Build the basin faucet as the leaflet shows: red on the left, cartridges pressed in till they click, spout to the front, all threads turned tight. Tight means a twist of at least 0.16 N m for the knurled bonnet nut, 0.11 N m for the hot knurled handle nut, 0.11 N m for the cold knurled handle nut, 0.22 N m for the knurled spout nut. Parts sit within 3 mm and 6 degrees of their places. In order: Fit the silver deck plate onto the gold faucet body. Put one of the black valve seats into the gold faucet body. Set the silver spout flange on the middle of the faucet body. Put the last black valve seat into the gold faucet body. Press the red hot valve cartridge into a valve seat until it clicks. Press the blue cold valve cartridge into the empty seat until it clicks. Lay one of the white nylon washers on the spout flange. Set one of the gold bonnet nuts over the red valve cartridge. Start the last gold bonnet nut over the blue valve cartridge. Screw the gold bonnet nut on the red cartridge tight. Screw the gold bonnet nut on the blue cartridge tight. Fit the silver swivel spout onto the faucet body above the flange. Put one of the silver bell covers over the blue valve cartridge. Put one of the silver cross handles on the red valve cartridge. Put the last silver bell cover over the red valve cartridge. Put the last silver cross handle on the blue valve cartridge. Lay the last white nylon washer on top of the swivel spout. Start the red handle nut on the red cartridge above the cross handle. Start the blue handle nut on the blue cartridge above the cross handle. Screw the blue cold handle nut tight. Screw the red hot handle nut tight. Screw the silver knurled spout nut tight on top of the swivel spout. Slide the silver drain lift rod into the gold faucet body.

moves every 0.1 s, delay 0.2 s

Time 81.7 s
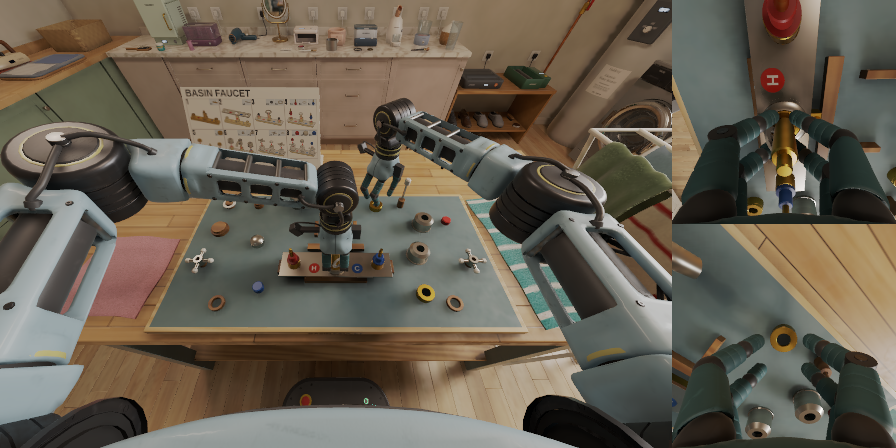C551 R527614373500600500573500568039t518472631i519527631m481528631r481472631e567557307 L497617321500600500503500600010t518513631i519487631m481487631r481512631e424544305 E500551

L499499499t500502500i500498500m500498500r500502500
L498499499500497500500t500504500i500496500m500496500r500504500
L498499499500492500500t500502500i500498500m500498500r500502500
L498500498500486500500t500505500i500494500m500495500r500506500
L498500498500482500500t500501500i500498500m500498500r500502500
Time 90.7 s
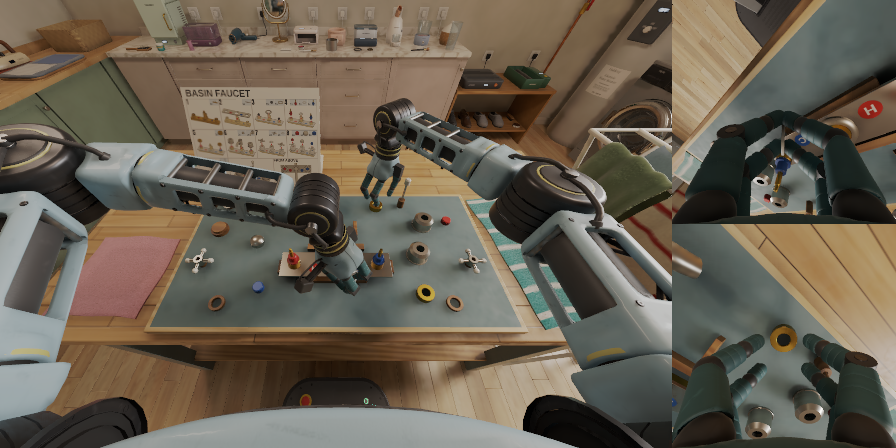C551 R527614373500600500573500568039t518472631i519527631m481528631r481472631e567557307 L504610304527596495427524565000t518504628i519494630m481493630r481505630e415543303 E500551

L498506491494489489500
L498506491493489489500
L498506491493489490500
L498506492492489490500
L498506491492490490500
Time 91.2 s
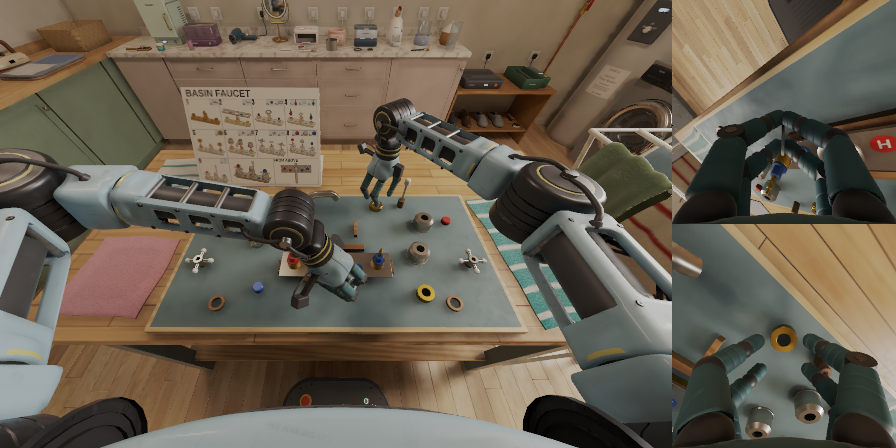C551 R527614373500600500573500568039t518472631i519527631m481528631r481472631e567557307 L503613300544589492423542547000t518504628i519494630m481493630r481505630e404549299 E500551

L498506492492490490500
L498507492492490490500
L498509492492490490500
L498510492491491490500
L499512493491491490500
